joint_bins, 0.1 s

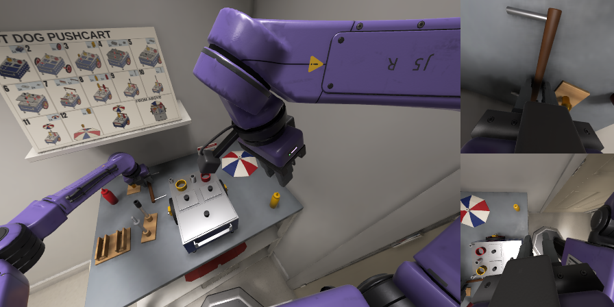R joints 163 30 66 114 86 142 -104, 300 -149 422, 2 -41 -91, -91 -38 15, 23. L joints 80 39 86 61 -73 -73 -117, 671 293 23, 25 -8 -97, -31 94 -16, 25. Torso joints 754. Base. Head -12 43. Camera 132 -17 655, 71 -15 -68, -21 -98 0

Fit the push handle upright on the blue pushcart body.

128 128 128 128 128 128 128 62 128 128 128 128 128 128 128 68 128 128 128 128 128 128
